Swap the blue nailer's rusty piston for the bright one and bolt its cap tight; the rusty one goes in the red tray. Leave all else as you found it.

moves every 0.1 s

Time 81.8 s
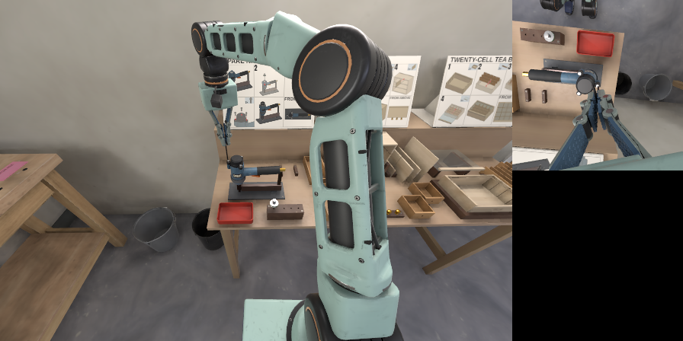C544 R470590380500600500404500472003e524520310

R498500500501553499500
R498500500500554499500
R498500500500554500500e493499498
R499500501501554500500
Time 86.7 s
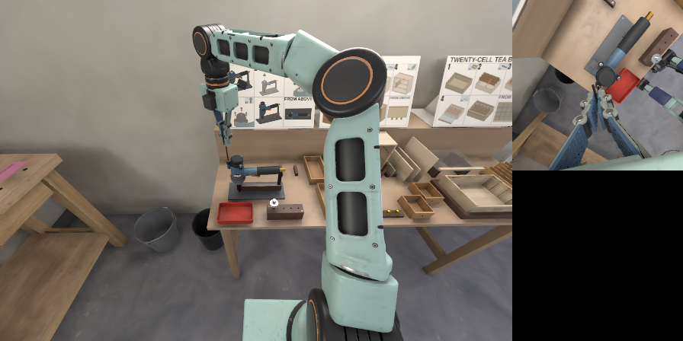C544 R471592382500600500580500440003e533528320

R498502501499447500500
R499502500500467501500
R500502500500488501500
hold
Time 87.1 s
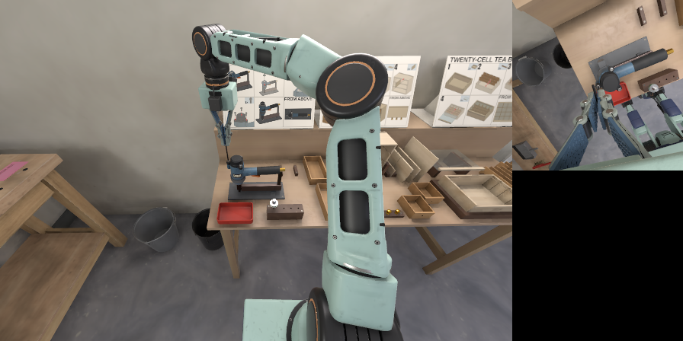C544 R471592382499600500599501487003e535531322

hold
R499497500
R500493500500504500500
R501487500500524500500e495496497
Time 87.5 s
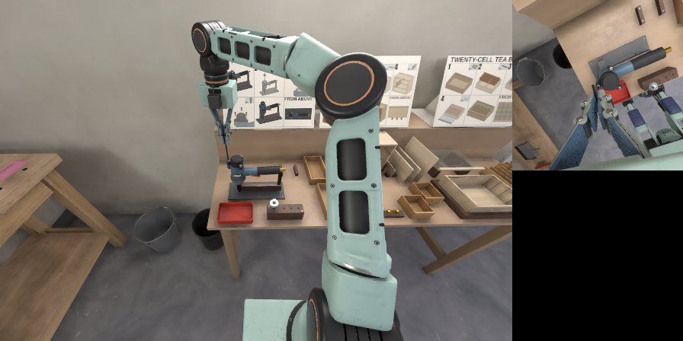C544 R471590382500600500598500481003e534530321

R502485499500545499500e492493494
R502490499500555499500
R502497499501557499500
R504500500501558500500
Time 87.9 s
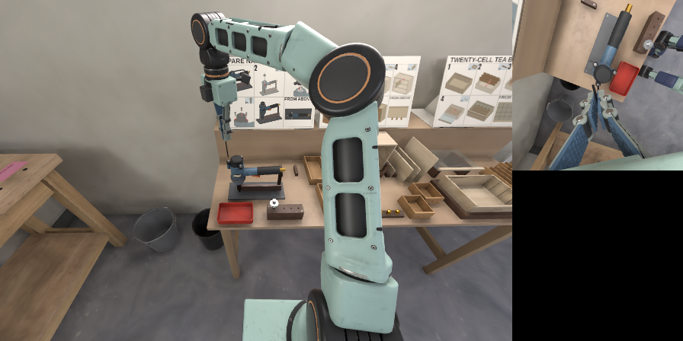C544 R472587382500600500554500416003e531527318

R504500500500557500500
R506500500500557500500
R506500501501558499500e497494493
R506499502501557499500
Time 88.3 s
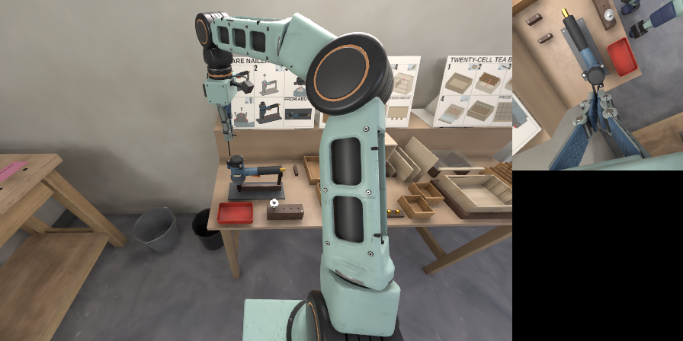C544 R474587382500600500471500404003e529523314

R506500503500556500500
R506500503500557500500
R506500503501557500500
R506500504501556500500
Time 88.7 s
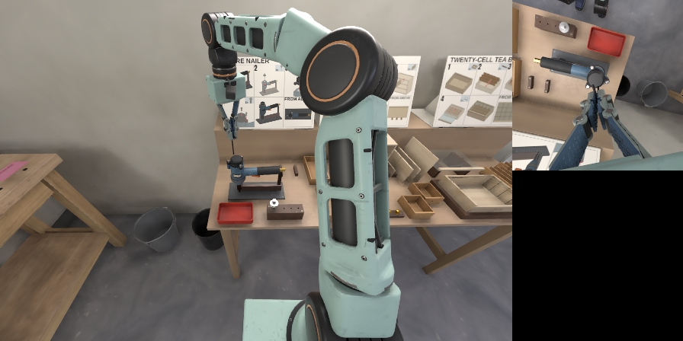C544 R476587383500600500414500449003e527521311

R506499504500557500500
R505500504500558499500
R505500505500557499500e495500499
R505500505501557499500e496500499
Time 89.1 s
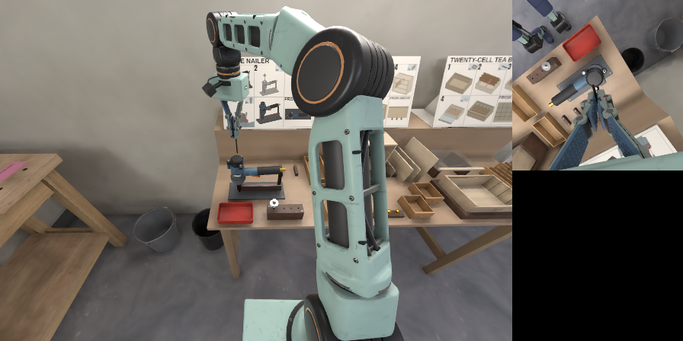C544 R479587385500600499409500541003e524520310

R505500505501557500500
R503500504501557500500
R503499504501556499500
R502500504500556499500
